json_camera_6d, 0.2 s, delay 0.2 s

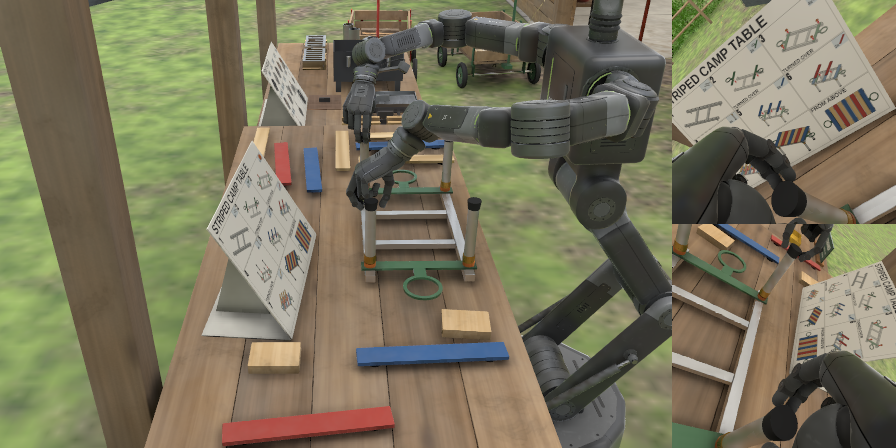R 78 -240 1824, 2 86 51, -27 50 -82, 33, tips 15 23 124, 24 71 125, 7 71 125, -10 41 66, -21 39 59. L 79 -48 1494, 1 86 50, 100 -2 1, 33, tips 15 -23 124, 24 -70 125, 6 -71 126, -9 -40 66, -21 -39 59. Base. Camera 1717, -1 -86 -51
{"right": {"position": [0.078, -0.240, 1.824], "rotation": [0.961, 0.123, -0.246, -0.274, 0.497, -0.823], "gripper": 0.033, "thumb": [0.015, 0.023, 0.124], "index": [0.024, 0.071, 0.125], "middle": [0.007, 0.071, 0.125], "ring": [-0.010, 0.041, 0.066], "little": [-0.021, 0.039, 0.059]}, "left": {"position": [0.079, -0.048, 1.494], "rotation": [-0.018, -0.501, 0.865, 1.000, -0.019, 0.010], "gripper": 0.033, "thumb": [0.015, -0.023, 0.124], "index": [0.024, -0.070, 0.125], "middle": [0.006, -0.071, 0.126], "ring": [-0.009, -0.040, 0.066], "little": [-0.021, -0.039, 0.059]}, "base": [0.000, 0.000, 0.000]}

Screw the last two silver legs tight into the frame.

{"right": {"position": [0.077, -0.240, 1.823], "rotation": [0.859, -0.276, 0.431, 0.511, 0.432, -0.743], "gripper": 0.033, "thumb": [0.015, 0.022, 0.124], "index": [0.024, 0.070, 0.125], "middle": [0.007, 0.071, 0.125], "ring": [-0.010, 0.041, 0.066], "little": [-0.021, 0.039, 0.059]}, "left": {"position": [0.078, -0.048, 1.495], "rotation": [-0.740, -0.331, 0.585, 0.672, -0.381, 0.635], "gripper": 0.033, "thumb": [0.015, -0.022, 0.124], "index": [0.024, -0.070, 0.125], "middle": [0.006, -0.071, 0.126], "ring": [-0.009, -0.040, 0.066], "little": [-0.021, -0.039, 0.059]}, "base": [0.000, 0.000, 0.000]}
